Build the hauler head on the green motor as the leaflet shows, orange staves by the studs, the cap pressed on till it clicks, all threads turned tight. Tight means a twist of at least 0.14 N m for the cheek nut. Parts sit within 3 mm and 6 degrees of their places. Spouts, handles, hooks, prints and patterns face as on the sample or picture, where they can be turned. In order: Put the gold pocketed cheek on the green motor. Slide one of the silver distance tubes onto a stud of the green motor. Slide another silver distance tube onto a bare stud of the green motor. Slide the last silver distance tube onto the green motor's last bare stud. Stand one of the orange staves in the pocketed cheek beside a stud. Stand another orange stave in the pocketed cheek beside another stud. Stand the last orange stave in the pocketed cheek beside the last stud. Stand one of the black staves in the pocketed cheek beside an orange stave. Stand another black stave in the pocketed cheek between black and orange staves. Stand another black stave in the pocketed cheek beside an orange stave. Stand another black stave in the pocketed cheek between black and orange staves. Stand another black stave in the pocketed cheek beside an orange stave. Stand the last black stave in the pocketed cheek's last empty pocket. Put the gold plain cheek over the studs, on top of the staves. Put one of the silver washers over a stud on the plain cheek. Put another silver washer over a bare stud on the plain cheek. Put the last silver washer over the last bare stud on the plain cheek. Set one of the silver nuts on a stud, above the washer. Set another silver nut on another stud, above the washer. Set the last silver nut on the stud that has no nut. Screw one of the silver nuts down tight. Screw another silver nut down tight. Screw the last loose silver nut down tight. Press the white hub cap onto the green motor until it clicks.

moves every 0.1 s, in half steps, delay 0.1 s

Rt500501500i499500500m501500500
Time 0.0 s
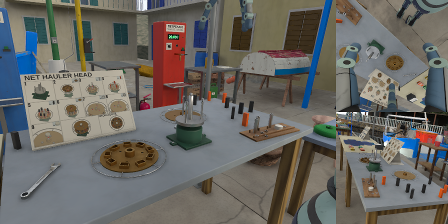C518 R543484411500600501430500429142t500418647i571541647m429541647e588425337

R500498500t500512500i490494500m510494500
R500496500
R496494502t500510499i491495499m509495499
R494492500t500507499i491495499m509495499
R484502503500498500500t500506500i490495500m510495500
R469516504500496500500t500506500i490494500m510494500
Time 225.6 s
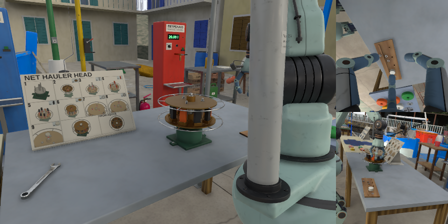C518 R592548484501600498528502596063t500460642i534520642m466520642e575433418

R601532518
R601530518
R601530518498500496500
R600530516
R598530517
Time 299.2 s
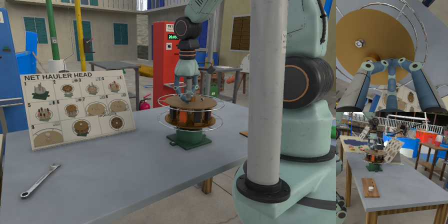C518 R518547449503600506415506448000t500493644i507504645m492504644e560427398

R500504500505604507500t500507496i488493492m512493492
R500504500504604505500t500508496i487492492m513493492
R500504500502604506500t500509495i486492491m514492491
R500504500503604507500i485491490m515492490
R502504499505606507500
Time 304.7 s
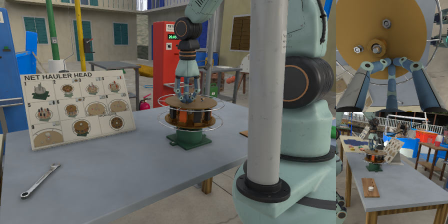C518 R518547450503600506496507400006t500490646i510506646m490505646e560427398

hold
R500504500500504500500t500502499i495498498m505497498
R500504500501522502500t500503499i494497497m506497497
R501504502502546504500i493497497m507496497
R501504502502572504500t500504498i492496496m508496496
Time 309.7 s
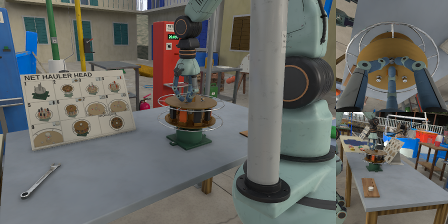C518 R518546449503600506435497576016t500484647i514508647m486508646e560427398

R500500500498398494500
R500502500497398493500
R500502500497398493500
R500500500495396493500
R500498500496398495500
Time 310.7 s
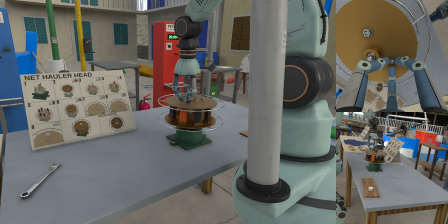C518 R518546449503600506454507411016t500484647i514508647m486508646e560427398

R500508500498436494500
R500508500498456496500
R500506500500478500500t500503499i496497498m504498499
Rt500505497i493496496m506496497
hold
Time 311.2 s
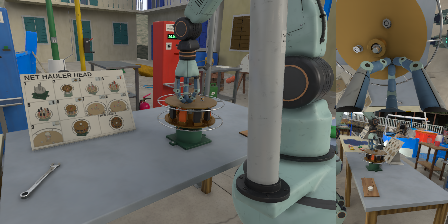C518 R518548450503600507497507400007t500489647i510506647m490506646e559427399

Rm505497497
R500502500500504500500t500503499m505498497
R500504500500524500500i496498498
R498504501501548502500i496498498m504498498
R499504503502572506500t500502499i495498498m504498498
R501504502503592507500t500503498i494497496m505497497
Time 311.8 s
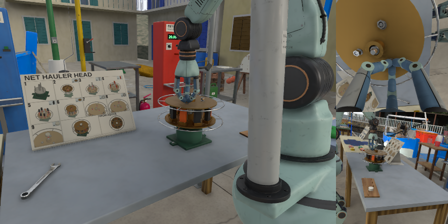C518 R518547449503600506480507402001t500493645i508504645m492504644e559427398

R500504500502602506500t500504498i493496496m506496496
R500504500502604506500i492495496m508496496
R501504502504604505500t500505497i491495495m509495495
R501504502504604505500t500506497i490494494m510495494
R501504502505606507500t500507496i489493493m511494493
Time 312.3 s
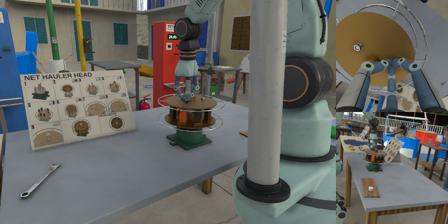C518 R518547449503600506410505456000t500493644i507504645m492504645e559427398

R501504502503604507500i488493493m512494493
R501504502502604506500t500508496i487492492m513493492
R501504502502606506500t500509495i486492491m514493491
R500504500504604505500
R502504499505604507500i487492491
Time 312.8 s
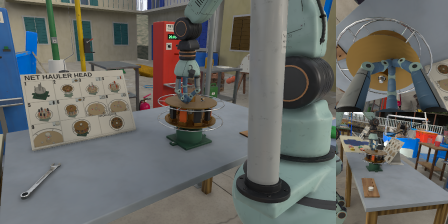C518 R518547449503600506413500549000t500493644i507504645m492504645e559427399

R502504499505604507500t500508496m513493492
R502504499502604506500i488492492
R500504500502606506500m512493492
R500504500504604505500t500507496i489492492
R502504499505602507500t500506497i489493493m511494493
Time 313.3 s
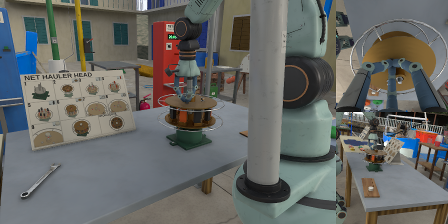C518 R518548450503600506492494599000t500494644i506505645m492504645e559427399

R502504499505604507500i490493493m510494493
R500504500502604506500t500505497
R500504500502606506500m510494494
R500504500505604507500
R499504498505602507500t500506497
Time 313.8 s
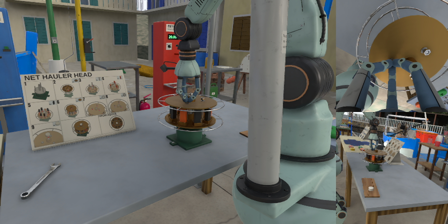C518 R518548450503600506577494563000t500494644i507505645m492505645e559427399

R499504498505606507500i489493493m511494493
R499506498502604506500i488493492
R500506500502594506500
R500504500502584506500i489493492
R500504500503560503500t500503498i493495495m507496496
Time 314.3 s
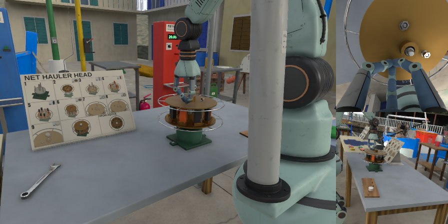C518 R518548450503600506597499476000t500494644i507504645m492504644e559427399

R500504500501536502500t500496501i501500499m499500500
R500498500500504500500t500491502i506503501m494503502
R500494500499474498500t500490503i507504502m493504503
R498494501498446496500m494503502
R500496500497426497500t500498501i503502501
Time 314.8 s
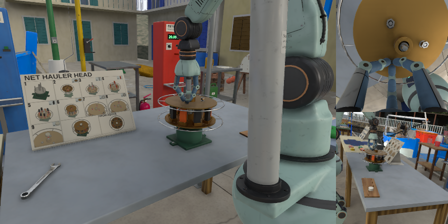C518 R518547449503600506591500458011t500486646i511506646m489506646e560427398

R500500500496410495500
R500500500498402494500
R500500500498398494500
R500500500496400495500
R500500500495398493500
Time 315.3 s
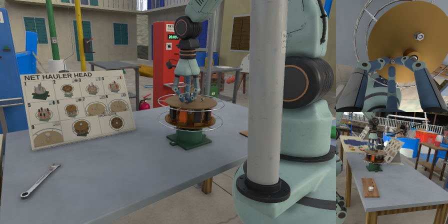C518 R518547449503600507591495541017t500484647i514508647m486508647e560427398

R500500500497396493500
R500500500498398494500
R500500500496396495500
R500500500495398493500
R500500500495398493500
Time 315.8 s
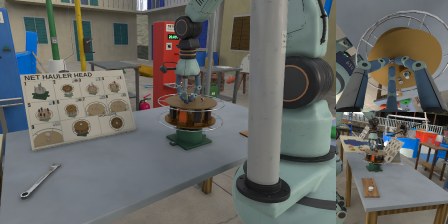C518 R518546449503600506516493598017t500484647i514508647m486508647e560427398

R500500500496398495500
R500500500498396494500
R500500500498398494500
R500500500497398493500
R500500500497398493500
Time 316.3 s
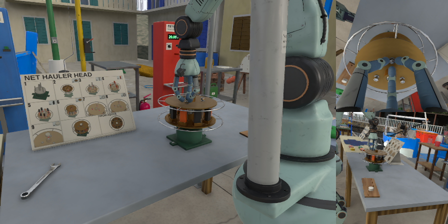C518 R518546449503600506427497569017t500484647i514508647m486508647e560427398

R500500500495396493500
R500500500495396493500
R500500500496396495500
R500500500496398495500
R500500500498396494500
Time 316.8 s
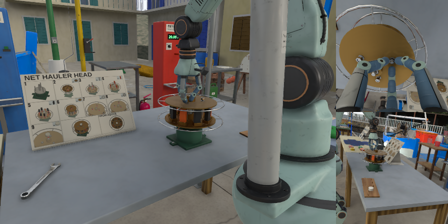C518 R518546449503600506402504478017t500484647i514508647m486508647e560427398

R500502500498396494500
R500502500497400493500
R500502500498408494500
R500502500496416495500t500505500i496497500m505498500
R500506500498436496500
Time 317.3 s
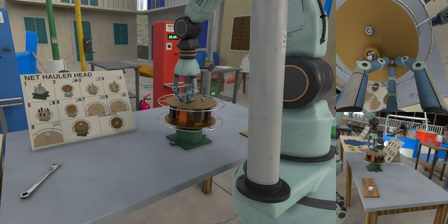C518 R518547450503600506462507408017t500484647i514508647m486508647e560427398

R500508500499458498500i496497500
R500506500499478498500t500506497i492495496m508495496
Rt500506497i493496496
R500502500
hold
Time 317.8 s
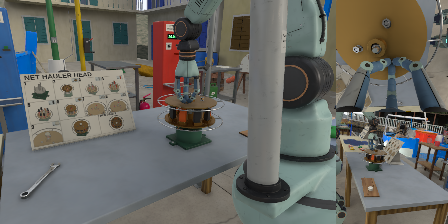C518 R518548449503600506497506400005t500490646i509505646m491505646e559427399

R500504500500504500500m504498498
R500504500501522502500t500504498
R500504500502546504500t500505497i495498497m505497497
R500504500502574504500t500506497i493497496m507496496
R500504500502592506500t500507497i491496496m508495496
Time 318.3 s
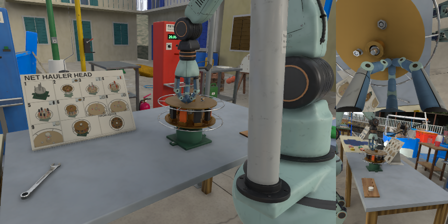C518 R518548449503600506480507402002t500491645i508504645m493504645e559427399

R500504500504600505500t500507497i491495495m509495495
R500504500504602505500t500508496i489495494m510495494
R500506500502604506500t500508496i489494493m511494493
R500506500503604507500
R500506500504600505500t500506497m510494493
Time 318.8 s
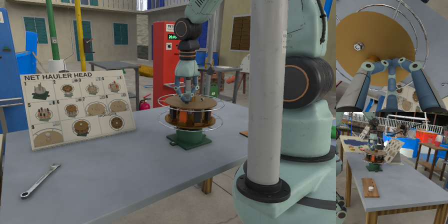C518 R518548450503600506411505456000t500493644i508504645m493504645e559427399

R500506500504602505500t500504498i491495495m508496495
R499506498503602507500
R499506498503602507500m508495495
R500506500502604506500m509495494
R500506500502602506500
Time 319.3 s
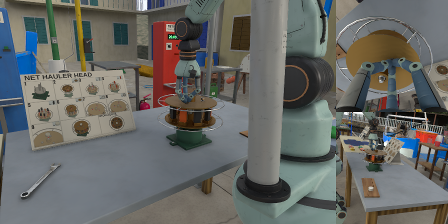C518 R518548450503600506412499547000t500494644i508504645m493504645e560427398

R500506500504604505500
R500506500504602505500
R497506499503600507500
R498506501503604507500
R500506500502602506500t500505498i489495494m510493494
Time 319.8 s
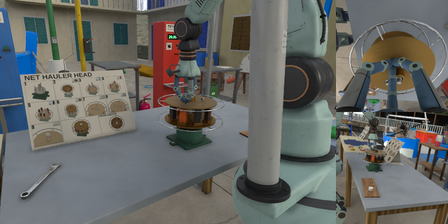C518 R518548449503600506486494599001t500493644i509504645m493506645e559427398

R500506500504602505500t500506497i488496493
R500506500504602505500
R500506500503600507500
R500506500502594506500
R500506500502582504500t500504498i489498494m507492494
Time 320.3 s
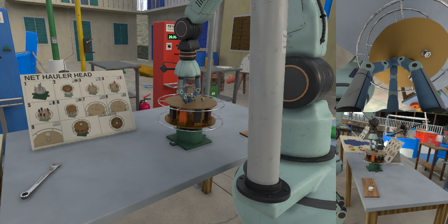C518 R518548449503600506572494570001t500494644i509501645m495508645e560427398

R500506500502560504500t500502499i493500496m504494496
R500506500501536502500t500495502i500504500m496496500
R502498499500504500500t500491503i505506502m491498502
R500492500499474498500t500489503i505507502m490499502
R500494500498440496500i504505502
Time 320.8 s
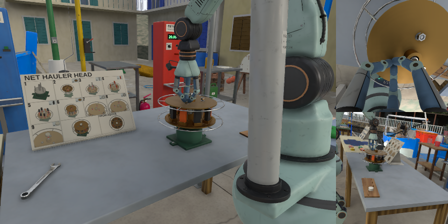C518 R518547449503600506594495534006t500490645i511503645m492508645e560427398

R500496500498412494500t500497501i501503501m497501501
R500500500498400494500m499500500
R500500500496402495500t500501500
R500500500496426495500
R500500500498456496500
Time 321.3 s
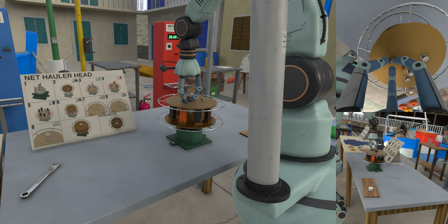C518 R518547449503600506544493590017t500483647i514508647m486508647e560427398

R500500500499480498500
R500500500500494500500
hold
R500500500500500500500
hold
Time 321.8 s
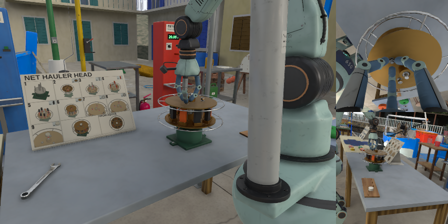C518 R518546450503600506524493597017t500484647i514508647m486508647e560427398

hold
R500500500500484500500
R500500500499470498500
R500500500499468498500
R500500500499470498500
R500500500499470498500
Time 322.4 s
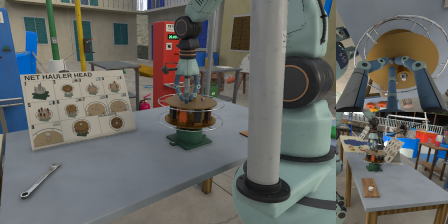C518 R518546450503600507504493600017t500484647i514508647m486508647e560427398

R500500500497470499500
R500500500497482499500
R500500500500494500500
hold
hold
